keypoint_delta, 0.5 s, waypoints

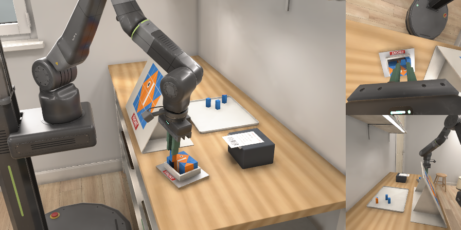R -20 552 920, -10 98 17, -51 -19 84, 15. Base. Camera 650, -1 43 90, 100 3 0

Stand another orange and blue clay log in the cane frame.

R500530501498499506502501498 B500499500
